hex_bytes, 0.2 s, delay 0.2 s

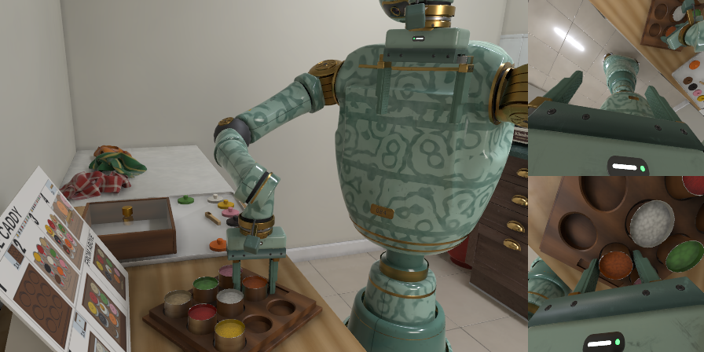R -10 438 731, -1 100 0, -99 -1 -16, 58. L 242 74 653, 0 100 1, -70 -1 71, 110. Base. Camera 1296, 1 27 96, 100 -2 0

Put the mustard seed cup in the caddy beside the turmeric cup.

7C183065781383382C781800800800800800800000800800800
